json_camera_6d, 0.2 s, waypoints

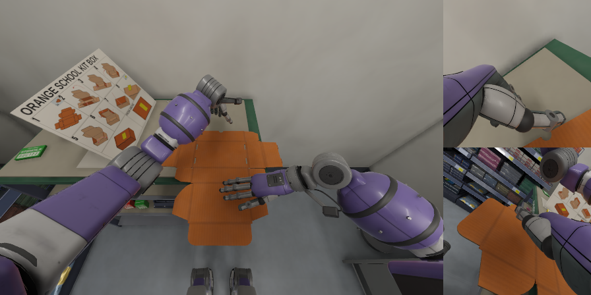R 101 162 458, -17 60 78, -98 -15 -11, 28, tips 55 104 74, 26 141 101, 4 153 102, -18 145 98. L -14 -140 646, 0 56 83, -1 83 -56, 24, tips 67 -7 114, 21 -56 127, 6 -36 94, -10 -34 87. Base. Head 0 52. Camera 1383, 0 -62 -79
{"right": {"position": [0.101, 0.162, 0.458], "rotation": [-0.049, 0.788, -0.614, -0.983, -0.145, -0.108], "gripper": 0.028, "thumb": [0.055, 0.104, 0.074], "index": [0.026, 0.141, 0.101], "middle": [0.004, 0.153, 0.102], "ring": [-0.018, 0.145, 0.098]}, "left": {"position": [-0.014, -0.140, 0.646], "rotation": [1.000, 0.007, -0.005, -0.009, 0.829, -0.559], "gripper": 0.024, "thumb": [0.067, -0.007, 0.114], "index": [0.021, -0.056, 0.127], "middle": [0.006, -0.036, 0.094], "ring": [-0.010, -0.034, 0.087]}, "base": [0.000, 0.000, 0.000], "head": [0.001, 0.907]}

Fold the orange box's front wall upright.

{"right": {"position": [0.100, 0.195, 0.501], "rotation": [-0.050, 0.787, -0.615, -0.983, -0.148, -0.109], "gripper": 0.027, "thumb": [0.056, 0.104, 0.075], "index": [0.026, 0.141, 0.099], "middle": [0.004, 0.152, 0.103], "ring": [-0.018, 0.145, 0.098]}, "left": {"position": [-0.016, -0.127, 0.661], "rotation": [1.000, 0.007, -0.005, -0.009, 0.829, -0.559], "gripper": 0.036, "thumb": [0.090, 0.007, 0.098], "index": [0.020, -0.048, 0.123], "middle": [0.005, -0.037, 0.104], "ring": [-0.010, -0.034, 0.096]}, "base": [0.000, 0.000, 0.000], "head": [0.003, 0.905]}
